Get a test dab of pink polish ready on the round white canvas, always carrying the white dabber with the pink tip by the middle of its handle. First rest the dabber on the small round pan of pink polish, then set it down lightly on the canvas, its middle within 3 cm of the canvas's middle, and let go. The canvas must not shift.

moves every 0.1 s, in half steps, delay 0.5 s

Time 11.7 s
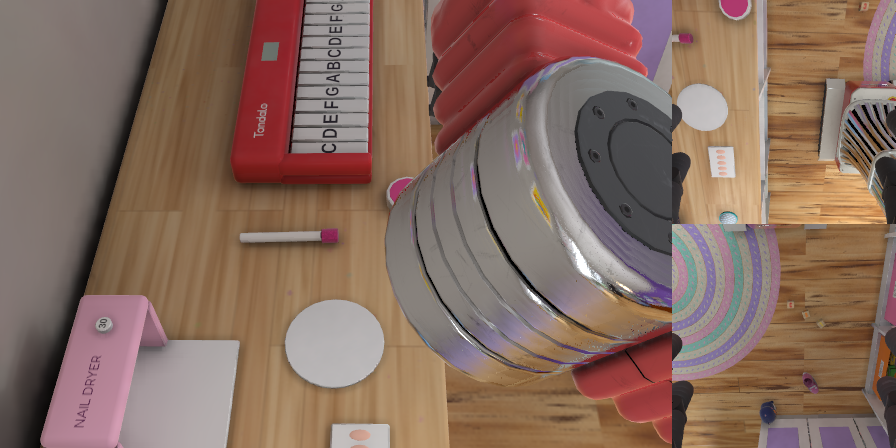C552 R648623377500600500400500503126t518426647i518574647m482574647r482426647e727576355 L536610373500600500600500497126t518574647i518426647m482426647r482574647e520556293

R503498501 L503498501
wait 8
L498498501500498500500
L479508507503490501500t500496500i500504500m500504500r500496500
L457518516506480500500t500493500i500508500m500508500r500492500
L443526520511472501500t500490500i500510500m500510500r500490500
L440528521511468503500t500490500i500510500m500510500r500490500
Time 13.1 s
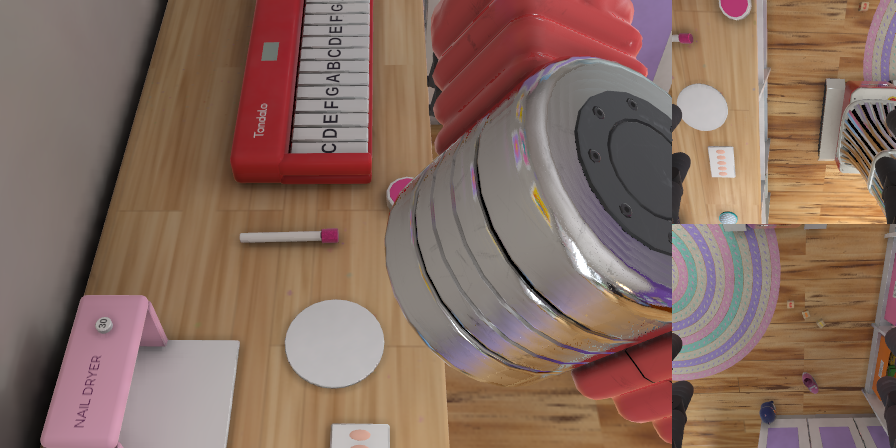C552 R648623377500600500400500503126t518426647i518574647m482574647r482426647e727576355 L536610373500600500600500497126t518574647i518426647m482426647r482574647e520556293

L441526519511466503500t500491500i500510500m500510500r500490500
L445524517512464505500t500494500i500510500m500510500r500490500
L447526517512464505500t500495500i500511500m500511500r500489500
L452524515512466505500t500494500i500511500m500511500r500489500
L454524514513466507500t500493499i500511497m500511497r500489497
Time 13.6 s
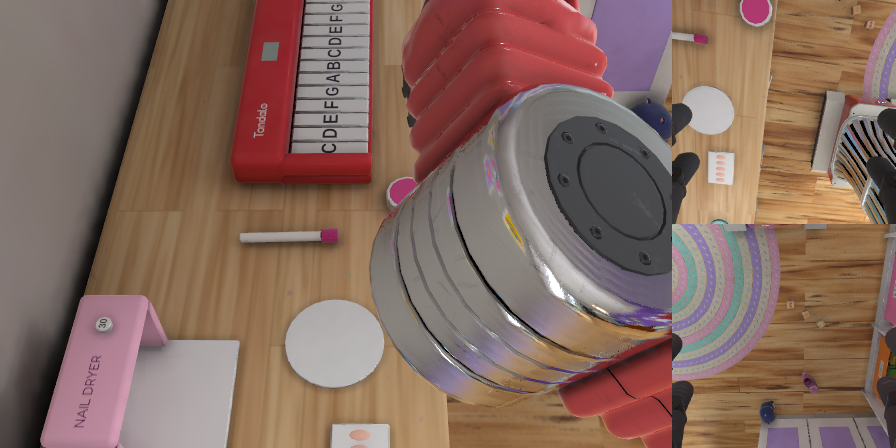C552 R648623377500600500400500503126t518426647i518574647m482574647r482426647e727576355 L528614376500600505599500510117t518567647i518434647m482434647r482566647e518559292

L456526512511464507500t500492500i500511493m500511493r500489493
L457528511511464507500t500492500i500511489m500511489r500489489
L460526513511466509500t500492497i500510487m500510487r500490487
L461526510509466510500t500491493i500510491m500510491r500490491
L461528510509464510500t500491490i500510495m500510495r500490495
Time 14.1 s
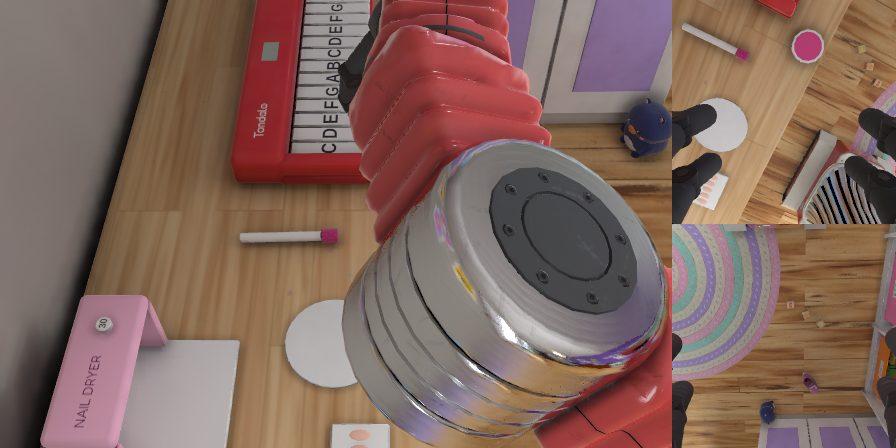C552 R648623377500600500400500503126t518426647i518574647m482574647r482426647e727576355 L513622380494599514591500541089t518555647i518450647m482450647r482550647e515564290

L463530509509464510500t500491487i500510498m500510498r500490498
L465530509507466510500t500491491i500506499m500506499r500494499
L465534509505466511500t500492495i500504500m500504500r500496500
L465534509505466511500t500493499
L465538509506464513500t500494500i500501500m500501500r500499500
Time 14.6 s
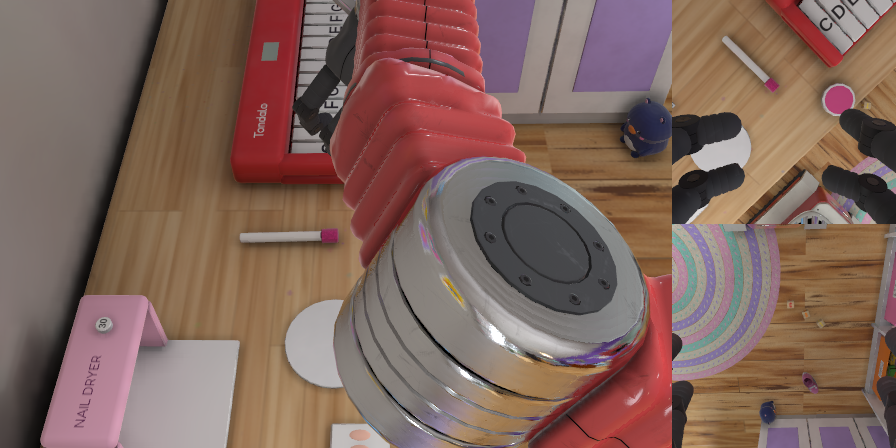C552 R648623377500600500400500503126t518426647i518574647m482574647r482426647e727576355 L500630384482596519572500569057t518541643i518468632m482468632r482532632e514566291

L467540508506466513500t500495500
L467546508504466513500
L469548508504466511500
L469556508504466511500
L471560507504468511500
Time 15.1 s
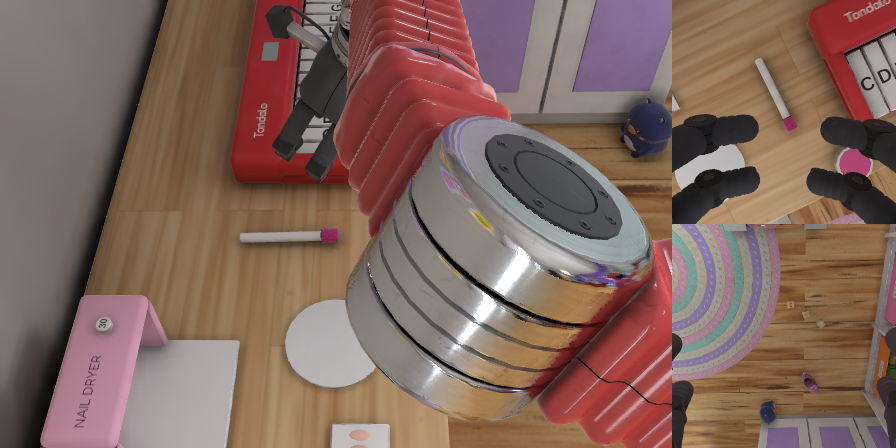C552 R648623377500600500400500503126t518426647i518574647m482574647r482426647e727576355 L489639386466593517546500589033t518527631i518478631m482478631r482522631e516565297

L473560506500476508500
L479548507501490504500
L490526503501498502500
hold
hold
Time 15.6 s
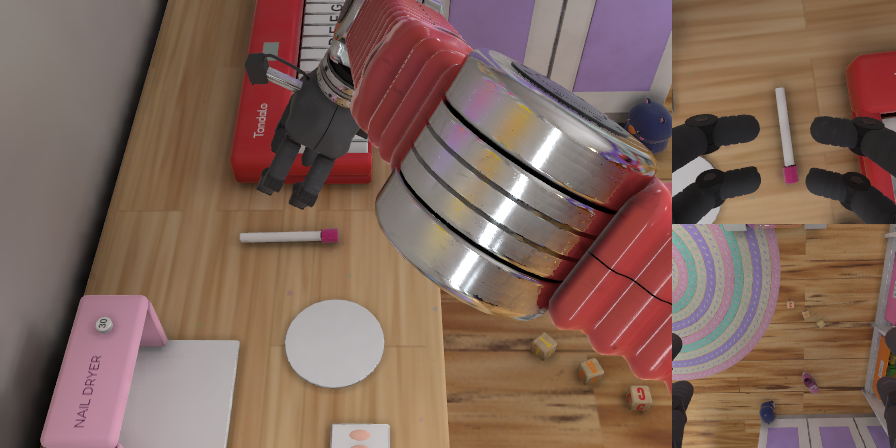C552 R648623377500600500400500503126t518426647i518574647m482574647r482426647e727576355 L479652388453588507515500599028t518522631i518478631m482478631r482522631e520567310

L502496499
hold
hold
L504494501
hold
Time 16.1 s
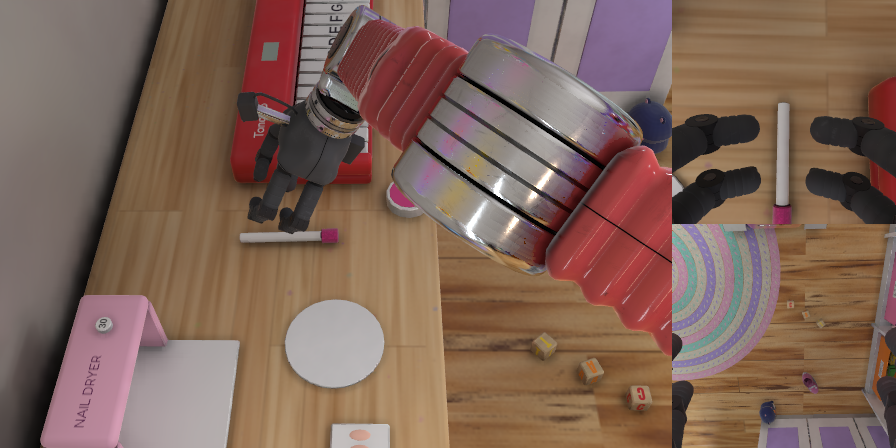C552 R648623377500600500400500503126t518426647i518574647m482574647r482426647e727576355 L474663389449586502503500600028t518522631i518478631m482478631r482522631e522572318

hold
L502496499
hold
hold
L494518500500498500500
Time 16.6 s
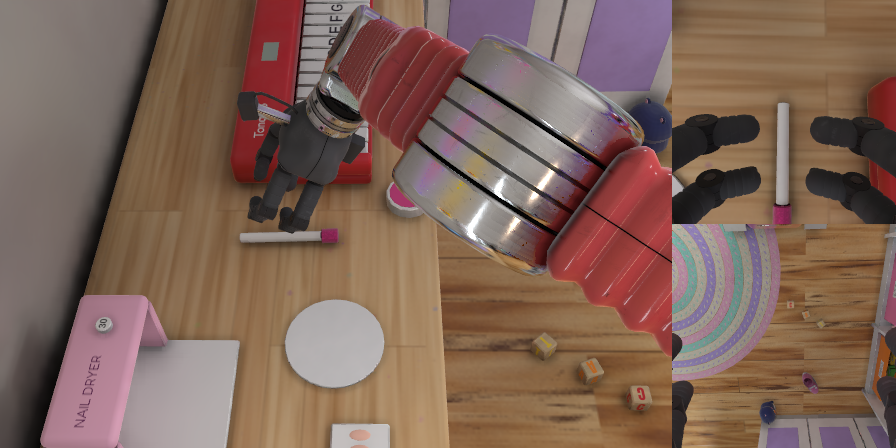C552 R648623377500600500400500503126t518426647i518574647m482574647r482426647e727576355 L474663389449586502504500600028t518522631i518478631m482478631r482522631e522572318

L484538501
L482552502
L488550502
L494544500
L498538501
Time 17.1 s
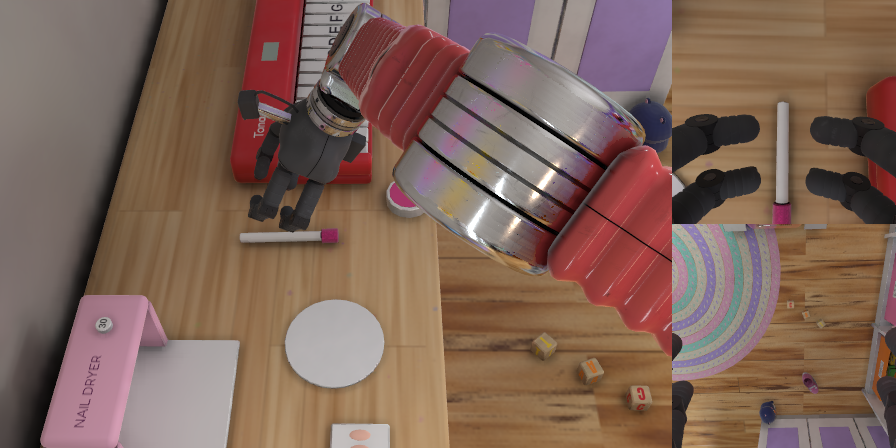C552 R648623377500600500400500503126t518426647i518574647m482574647r482426647e727576355 L474663389449586502504500600028t518522631i518478631m482478631r482522631e522572318

L500530500
L502522499
hold
hold
Lt500499500i500502500m500502500r500498500
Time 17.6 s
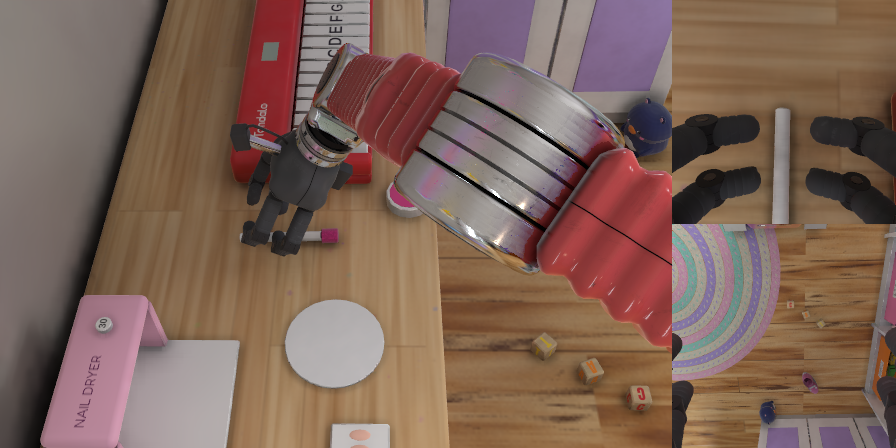C552 R648623377500600500400500503126t518426647i518574647m482574647r482426647e727576355 L471676389449586501503500600028t518522631i518478631m482478631r482522631e523580323

Lt500496500i500505500m500505500r500495500
L502498499i500505500
Lt500496500i500505500m500505500r500495500
Lt500497500i500505500m500505500r500495500
Lt500497500i500505500m500505501r500495501
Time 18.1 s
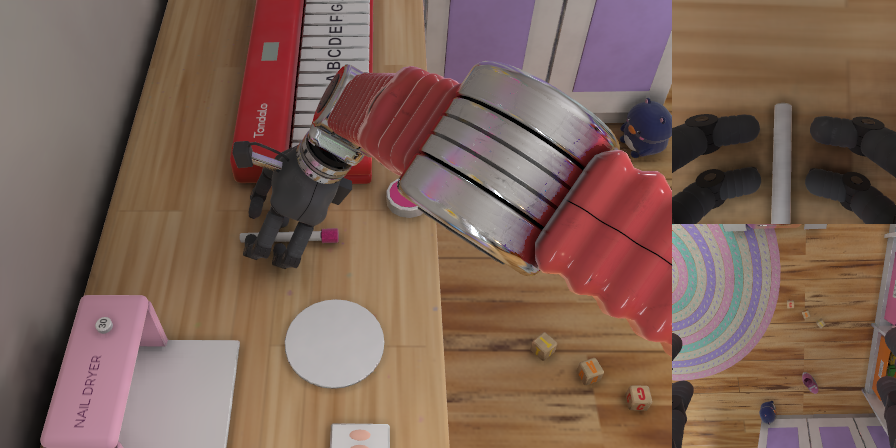C552 R648623377500600500400500503126t518426647i518574647m482574647r482426647e727576355 L470681389449586501503500600028t518522631i518478631m482478630r482522630e523582325

Lt500497500i500505500m500505501r500495501
L502498499t500496500i500505500m500505500r500495500
Lt500496500i500505500m500501500r500499500
Lt500496499i500505499r500500499
Lt500495499i500505499
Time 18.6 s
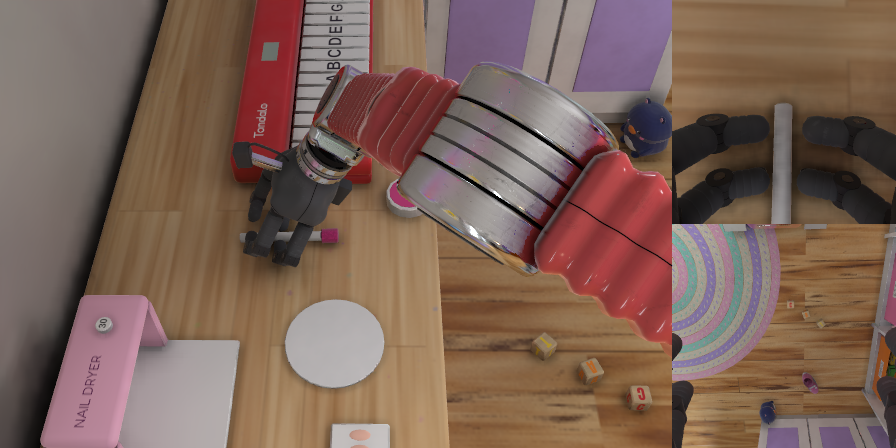C552 R648623377500600500400500503126t518426647i518574647m482574647r482426647e727576355 L470681389449586501503500600017t518517631i518484631m482484630r482516630e523582325

Lt500496500i500504500
Lt500496500
Lt500496500
L502496499t500500499i500501499m500502499r500499499
L502486499t500499498i500504497m500504498r500496498
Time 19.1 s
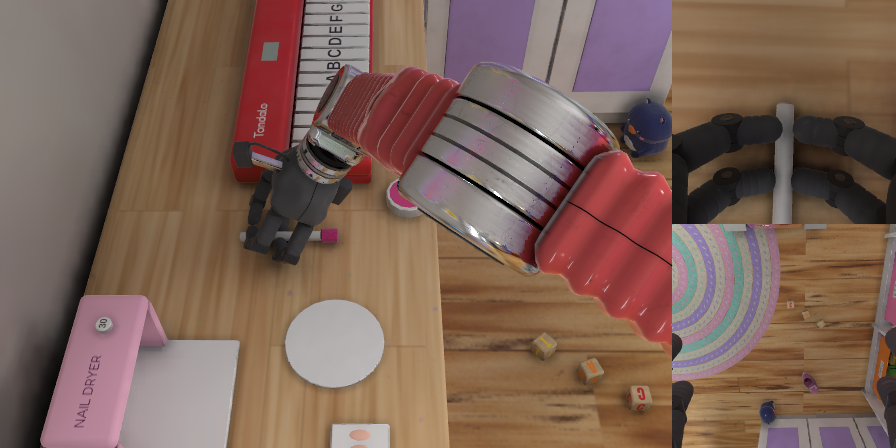C552 R648623377500600500400500503126t518426647i518574647m482574647r482426647e727576355 L470681389449586502503500600004t518512631i518492631m482488631r482513631e523582325

L503472501501498502500
L511456501503488501500
L519450500503478503500i500503499e505480496
L528456502505470503500
L534466502505468503500
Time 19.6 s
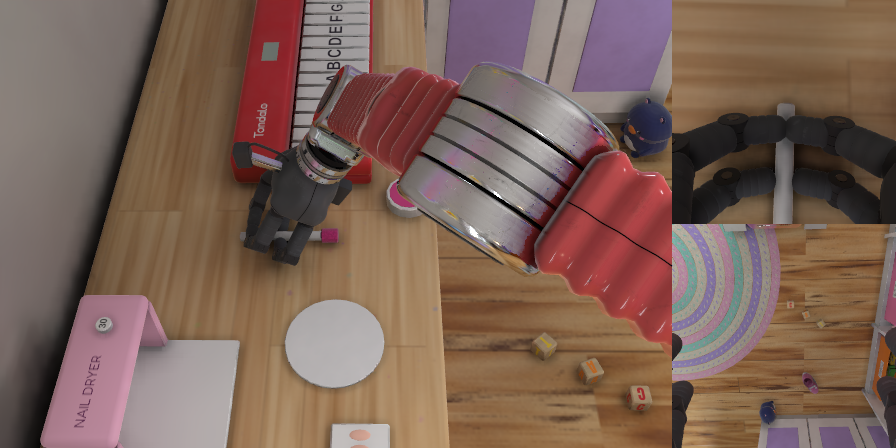C552 R648623377500600500400500503126t518426647i518574647m482574647r482426647e727576355 L470681389449586501503500600000t518507631i518494631m482488631r482513631e523582325

L541474504505466503500
L543482503506466505500
L544488505506466505500
L543492503505466503500
L541492504505466503500
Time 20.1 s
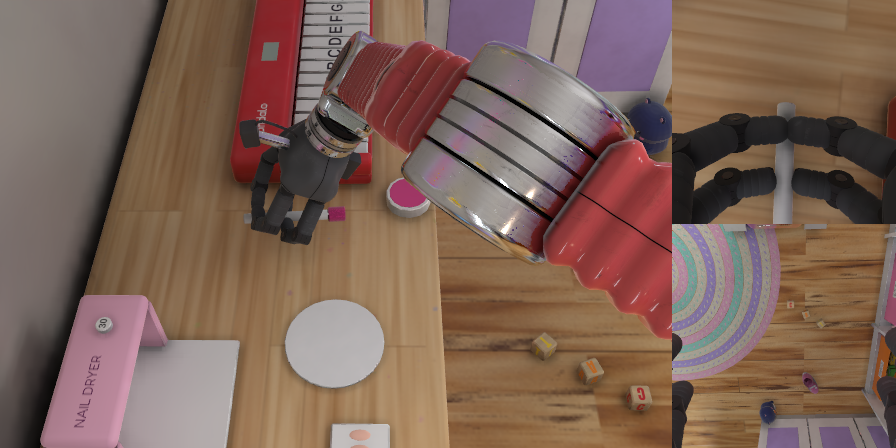C552 R648623377500600500400500503126t518426647i518574647m482574647r482426647e727576355 L474671389448585496488497599000t518508630i518495630m482488630r482513630e524577324

L541494504505466503500
L545496505505466503500
L544498505505468503500
L546498507507466502500
L550500505508466504500t500499499
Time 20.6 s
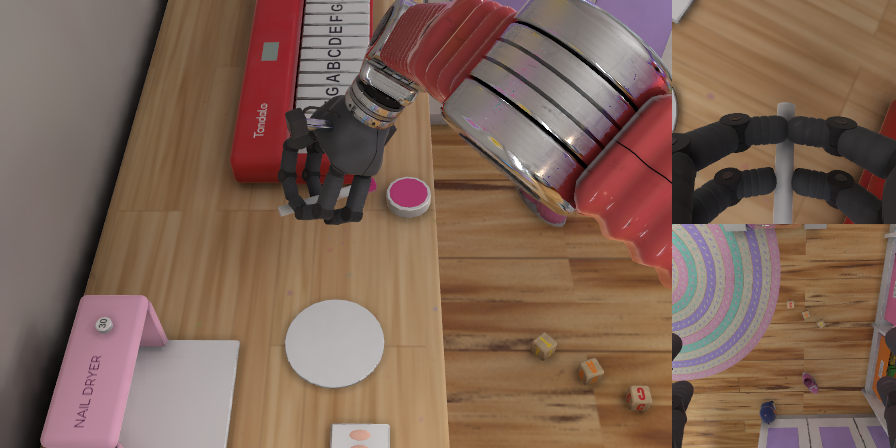C552 R648623377500600500400500503126t518426647i518574647m482574647r482426647e727576355 L485667390448584484458491590000t518508630i518495630m482488630r482513630e530574331

L554500506506468505500
L557502507505468503500
L549506508503478501500e511518515
L538510507e499520504
L522508504500498500500e493516498
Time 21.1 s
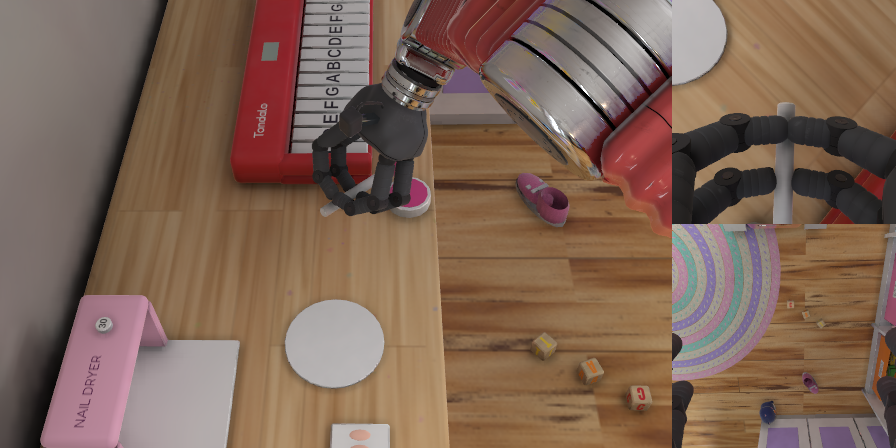C552 R648623377500600500400500503126t518426647i518574647m482574647r482426647e727576355 L496667391453584473432485572000t518508630i518495630m482488630r482513630e537575337

Le497506499
L502496499
hold
hold
L501508497
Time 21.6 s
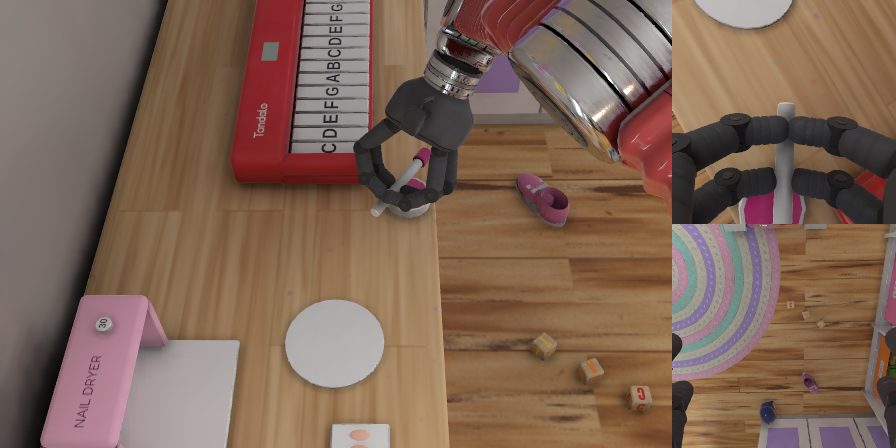C552 R648623377500600500400500503126t518426647i518574647m482574647r482426647e727576355 L509669393457584466419481555000t518508630i518496630m482488630r482513630e541578342

L501516496
L499520496
L500518500502500499500
L502514499
L502510499
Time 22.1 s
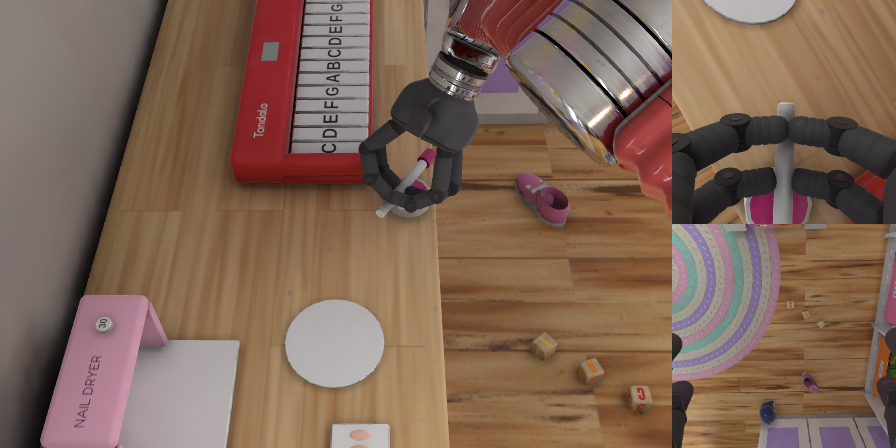C552 R648623377500600500400500503126t518426647i518574647m482574647r482426647e727576355 L510670393457584466419481555000t518508630i518496630m482488630r482513630e541578342

L502508499i500502499
L502506499
hold
hold
hold
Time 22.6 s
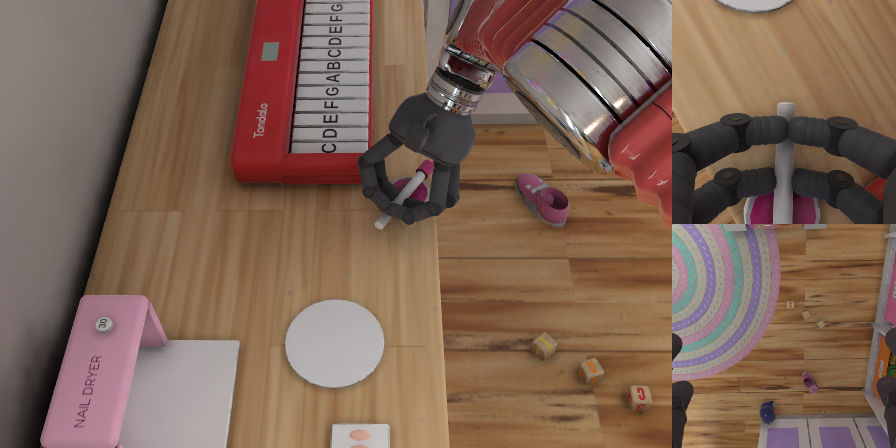C552 R648623377500600500400500503126t518426647i518574647m482574647r482426647e727576355 L510675392458584467419481555000t518508630i518496630m482488630r482513630e541581343

Lt500500499i500501499m500503499r500497499
Lt500504500i500495500m500499500r500501500
Lt500508501i500488500m500495500r500504500
Lt500509501i500487501m500494500r500505500
Lt500506500
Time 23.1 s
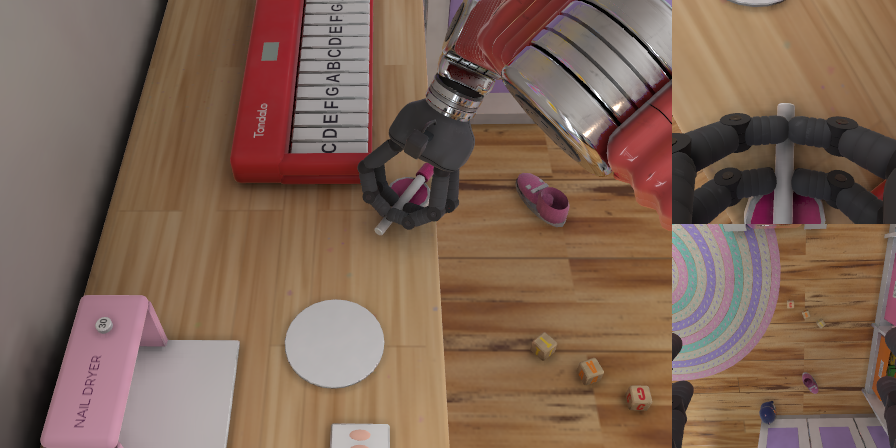C552 R648623377500600500400500503126t518426647i518574647m482574647r482426647e727576355 L510677392458584467419481555000t518508630i518495630m482488630r482513630e541582343

Lt500502500i500496500
Li500499500
hold
hold
hold
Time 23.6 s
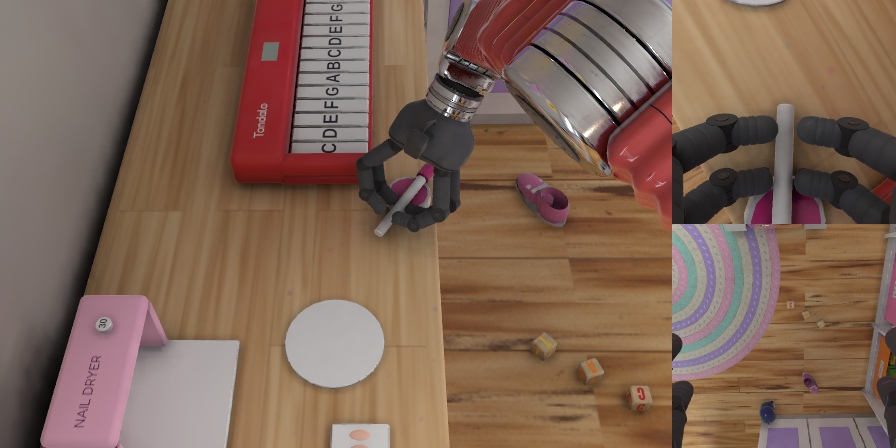C552 R648623377500600500400500503126t518426647i518574647m482574647r482426647e727576355 L510677392458584467419481555014t518516631i518486630m482485630r482516630e541582343

Lt500496500i500504500m500504500r500497500
Lt500494500i500505500m500505500r500495500
Li500505500m500505500
Lt500496500i500505500m500505500r500495500
Lt500497500i500505500m500505500r500495500
